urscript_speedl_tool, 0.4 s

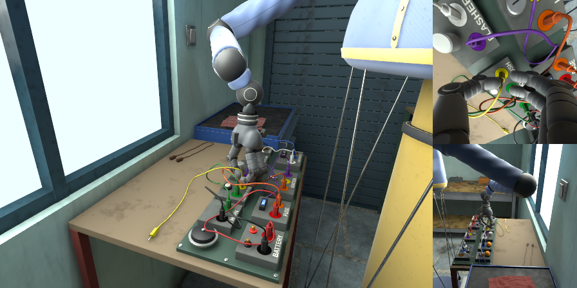R 85 388 705, -4 99 -9, 52 -6 -85, 16, tips 0 -19 158, 15 19 160, -15 20 160. Base. Camera 453, 0 36 93, 100 -1 0

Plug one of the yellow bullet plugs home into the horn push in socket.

speedl(in_tool([-0.002, -0.004, -0.014, 0.01, 0.01, 0.00]), a=5)
rq_move(217)
set_thumb([0.000, 0.018, -0.015])
set_index([0.000, 0.000, 0.000])
set_middle([0.000, 0.000, 0.000])
set_base([0.000, 0.000, 0.000])
